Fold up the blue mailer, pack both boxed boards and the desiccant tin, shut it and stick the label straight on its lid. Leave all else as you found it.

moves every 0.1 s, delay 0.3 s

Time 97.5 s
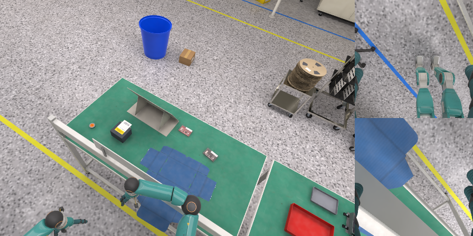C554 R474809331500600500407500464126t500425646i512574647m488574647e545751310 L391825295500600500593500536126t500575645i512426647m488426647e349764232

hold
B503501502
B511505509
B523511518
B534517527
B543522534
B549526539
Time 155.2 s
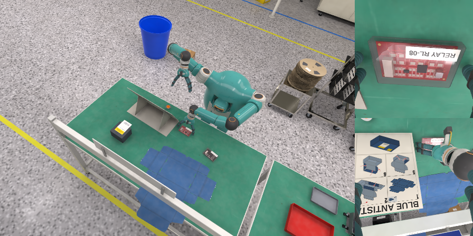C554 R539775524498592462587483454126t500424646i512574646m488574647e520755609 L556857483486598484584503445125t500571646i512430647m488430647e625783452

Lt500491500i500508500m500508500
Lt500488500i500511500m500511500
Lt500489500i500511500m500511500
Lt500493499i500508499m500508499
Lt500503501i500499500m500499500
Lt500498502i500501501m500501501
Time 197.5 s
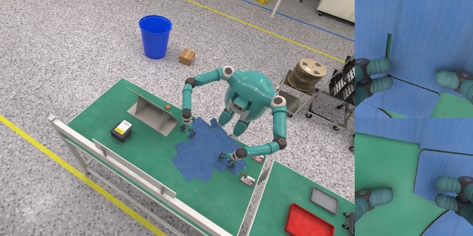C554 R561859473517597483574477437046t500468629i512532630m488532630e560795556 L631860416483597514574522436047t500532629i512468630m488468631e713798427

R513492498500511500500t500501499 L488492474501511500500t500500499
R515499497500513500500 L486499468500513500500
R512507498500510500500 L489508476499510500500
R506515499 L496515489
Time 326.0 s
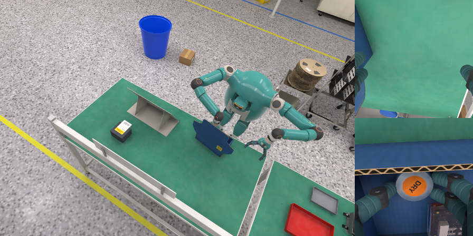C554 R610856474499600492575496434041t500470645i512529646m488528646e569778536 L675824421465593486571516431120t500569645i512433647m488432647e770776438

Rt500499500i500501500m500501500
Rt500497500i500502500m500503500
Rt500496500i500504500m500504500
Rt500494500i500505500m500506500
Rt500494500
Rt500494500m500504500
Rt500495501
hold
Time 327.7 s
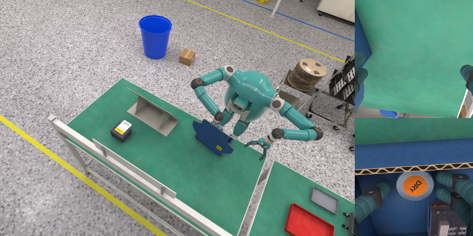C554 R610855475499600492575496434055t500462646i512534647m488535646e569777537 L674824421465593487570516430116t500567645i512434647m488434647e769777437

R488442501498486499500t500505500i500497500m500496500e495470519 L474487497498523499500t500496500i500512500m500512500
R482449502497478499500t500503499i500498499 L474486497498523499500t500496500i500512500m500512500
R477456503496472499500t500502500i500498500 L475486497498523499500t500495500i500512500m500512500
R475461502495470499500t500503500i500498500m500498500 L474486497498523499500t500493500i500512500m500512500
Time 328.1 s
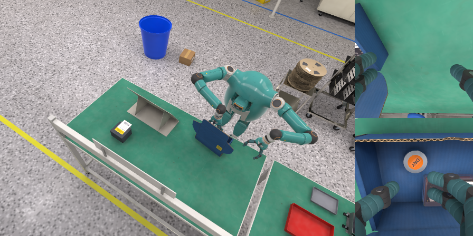C554 R607830475500599489582494444034t500473646i512525647m488525647e567764543 L664818421463593496543513411088t500554645i512450647m488449647e757783431

R474464502495470499500t500501500i500500501m500499500 L474486497498523499500t500491500i500512500m500512500
R475466502495470499500 L475486497498523499500t500491500i500512500m500512500
R474469501495469499500m500501500 L474486496498523499500t500491500i500512500m500512500
R471474498495469499500e497499510 L474486496498523499500t500489500i500506500m500511500
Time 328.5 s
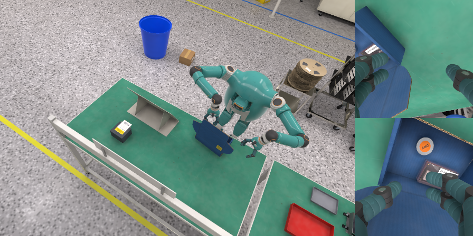C554 R597812476506598482598491484029t500477645i512523647m488522647e563760554 L653812420465593507509510401067t500547645i512464647m488463647e742786426

R467481495494470499500e498500505 L475487497498523499500t500488500i500505500m500506500
R463488492494470500500 L474486497498524499500t500488500i500504500m500504500
R461495491495470500500 L474486497498524499500t500498500i500501500e462485503
R460498489495469499500 L474486497497523500500t500497499i500505499m500504499e464477505
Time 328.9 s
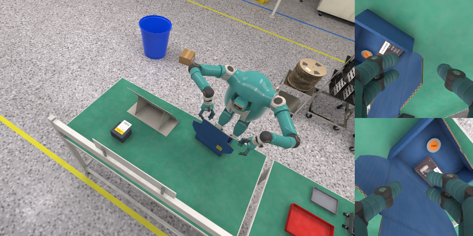C554 R584800476516596479595491530030t500476645i512523647m488523647e561760559 L642805419470594516474508404043t500535645i512474647m488475647e724784424

R465500489495474499500 L478488498498519500500t500495500i500501500m500501500e470480506
R482502494497486500500 L489494499499510500500t500496499i500502499m500502499
R496501499 Lt500499500i500499500m500499500
R501498500 Lt500499500i500501500
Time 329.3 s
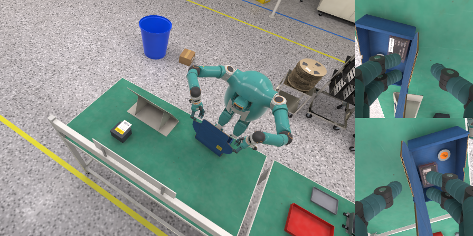C554 R567798472525595480574494567030t500476645i512523647m488523647e562764554 L631800418478595522444506418033t500528645i512478646m488478646e708776427

Lt500496500i500503500m500502500
R500504499t500504500i500494500m500495500 L499503500m500504500
R502510498499500501500 L497510502499500500500t500496500i500504500
R505515498t500504500i500494499m500495500 L497516504499500501500t500496501i500504501m500504501
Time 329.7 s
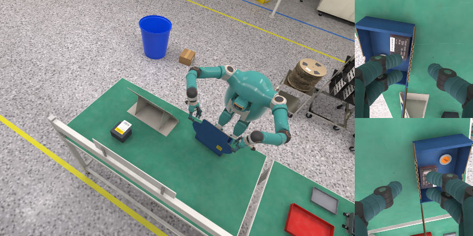C554 R566798471525595480571495570030t500476645i512523647m488523647e562764553 L630799418478595522442506419030t500525645i512478646m488478646e707775427

R506517499499500501500t500504500i500494499m500495500 L498517505499500501500m500504501
R506517499499500501500t500504500i500494500m500495500 L498516505499500501500t500496500i500504500m500505500
R506517498499500501500t500504500m500495500 L497517505499500501500t500495500i500506500m500506500
R505515498t500504500i500495500m500495500 L497515504t500495500m500506500
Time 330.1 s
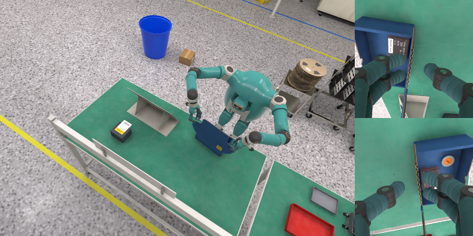C554 R568804471524595480571497570019t500481645i512517646m488518647e561767554 L629805419477595521442504419021t500520646i512483647m488483647e709779426

R503508499499500500500t500504500i500494500m500495500 L498508502t500495500i500505500m500506500
Rt500504500i500494500m500495500 L500502501t500495500i500506500m500506500
Rt500504500i500495500m500494500 Lt500495500i500506500m500506500
R500500500500502500500t500504501i500495500m500494500 L501500500499498500500t500495500i500506500m500505500
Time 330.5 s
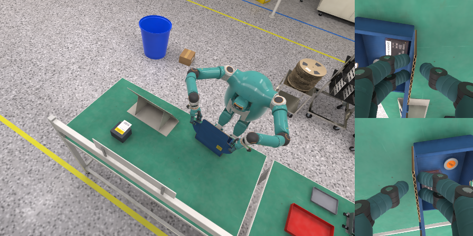C554 R570810470523595478571499570008t500486645i512511647m488512647e560770555 L628811421477595520442503419009t500515646i512488647m488489647e710782426

R501500501500506500500t500504500 L501500501499494500500t500499500i500502500m500502499
R503500503501512500500t500502499i500497499m500497499 L502500503500488500500t500493497i500504498m500507497
R505500505501518501500t500510495i500492496m500491496e497494513 L504500505500482500500t500486492i500510494m500513493
R507500505500523501500t500518490i500487493m500485492e497491514 L504500508500477500500t500479489i500514492m500518491
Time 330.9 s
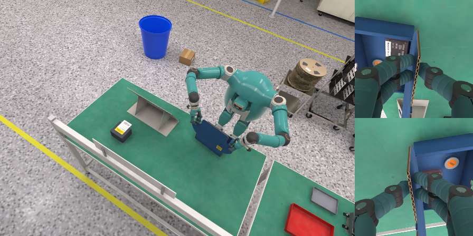C554 R570809470522595477574499567001t500489646i512506647m488508648e560769556 L629811421476595518445502417001t500511646i512494647m488493648e711782426

R508500506500529500500t500521488i500486492m500483491e498491514 L504499510500471499500m500518490
R510499505500533500500i500487493m500482491e499490511 L503499512499467499500i500512494m500519490
R512499504501536501500i500488494 L501499513499464500500
R513501503501537501500 L500501513500463500500m500519491
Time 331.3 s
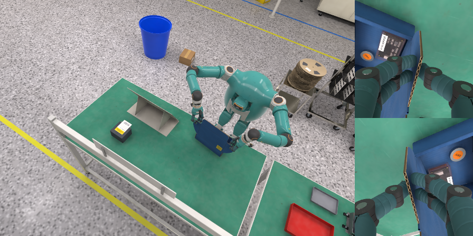C554 R573810472513595472592499538000t500490645i512503646m488507647e559766562 L630811424472595509476502403000t500510645i512497645m488493647e716783425

R513498500500536500500 L498499512500464499500
R513499499500535500500 L496500512500465499500e488491502
R513500497501535500500 L494500512500465500500
R512499496501535501500 L494499511500465500500
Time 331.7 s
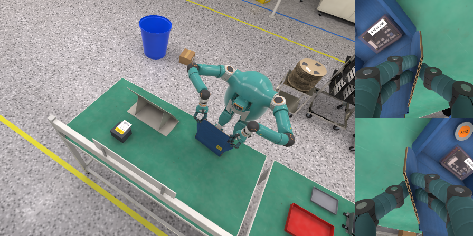C554 R578809473497595469599498486000t500490645i512503646m488507647e560762562 L631811429472596492530501404000t500510645i512497645m488493647e716781425

R511500494501535501500e512490477 L492500510500465499500e476490505
R510499493500535500500e514490475 L491500509500466499500e476483506
R509499492501532500500e514493475 L491500507500468499500e478477507
R508500492501530499500e514496475 L491500506501469499500e479477509
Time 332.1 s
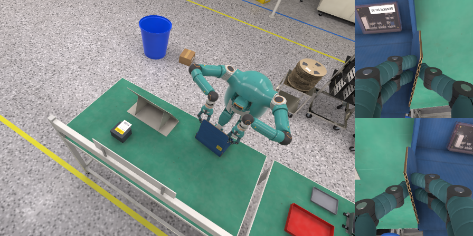C554 R583810472483596476579499438000t500490645i512503646m488507647e564758554 L628811434481596479573500432000t500510645i512497645m488494647e708777427

R506500492501529499500e514496477 L491499504502471499500e479480510
R505500492501527499500 L491500503502474499500e480483510
R504501493501523499500 L492501502502477500500t500480489i500511495e483485509
R503499494501517499500 L494500500501483500500e489490507
